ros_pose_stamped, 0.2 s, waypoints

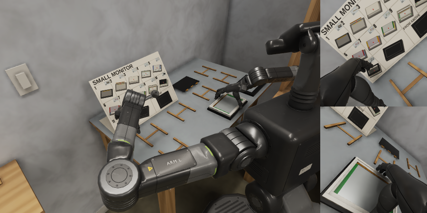R 422 -119 21, 0 5 -100, 93 37 2, 96, tips 14 -26 115, 22 118 116, 4 119 118, -12 117 116, -28 109 99. L 438 419 103, 0 0 -100, -99 -17 0, 96, tips 15 12 123, 21 -106 124, 4 -106 125, -13 -107 122, -28 -104 102. Base. Camera -223 548 706, 73 -30 -62, -43 -90 -7
right_pose: {position: {x: 0.4224, y: -0.1190, z: 0.0207}, orientation: {x: -0.560, y: -0.828, z: -0.021, w: 0.015}}
right_gripper: {position: 0.0960}
right_thumb: {thumb_x: 0.0144, thumb_y: -0.0257, thumb_z: 0.1154}
right_index: {index_x: 0.0216, index_y: 0.1181, index_z: 0.1161}
right_middle: {middle_x: 0.0044, middle_y: 0.1190, middle_z: 0.1175}
right_ring: {ring_x: -0.0121, ring_y: 0.1170, ring_z: 0.1156}
right_little: {little_x: -0.0276, little_y: 0.1091, little_z: 0.0989}
left_pose: {position: {x: 0.4384, y: 0.4193, z: 0.1028}, orientation: {x: -0.766, y: 0.643, z: -0.003, w: 0.000}}
left_gripper: {position: 0.0960}
left_thumb: {thumb_x: 0.0151, thumb_y: 0.0121, thumb_z: 0.1231}
left_index: {index_x: 0.0211, index_y: -0.1057, index_z: 0.1242}
left_middle: {middle_x: 0.0040, middle_y: -0.1063, middle_z: 0.1253}
left_ring: {ring_x: -0.0125, ring_y: -0.1068, ring_z: 0.1216}
left_little: {little_x: -0.0282, little_y: -0.1044, little_z: 0.1022}
base: {forward: 0.0000, left: 0.0000, turn_left: 0.000}

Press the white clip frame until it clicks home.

right_pose: {position: {x: 0.4226, y: -0.1192, z: 0.0239}, orientation: {x: -0.560, y: -0.828, z: -0.021, w: 0.015}}
right_gripper: {position: 0.0959}
right_thumb: {thumb_x: 0.0154, thumb_y: -0.0261, thumb_z: 0.1149}
right_index: {index_x: 0.0216, index_y: 0.1191, index_z: 0.1161}
right_middle: {middle_x: 0.0045, middle_y: 0.1184, middle_z: 0.1177}
right_ring: {ring_x: -0.0121, ring_y: 0.1207, ring_z: 0.1129}
right_little: {little_x: -0.0286, little_y: 0.1181, little_z: 0.0919}
left_pose: {position: {x: 0.4383, y: 0.4192, z: 0.1028}, orientation: {x: -0.766, y: 0.643, z: -0.003, w: 0.001}}
left_thumb: {thumb_x: 0.0150, thumb_y: 0.0120, thumb_z: 0.1231}
left_index: {index_x: 0.0211, index_y: -0.1056, index_z: 0.1242}
left_middle: {middle_x: 0.0040, middle_y: -0.1062, middle_z: 0.1253}
left_ring: {ring_x: -0.0126, ring_y: -0.1069, ring_z: 0.1215}
base: {forward: 0.0000, left: -0.0001, turn_left: 0.000}
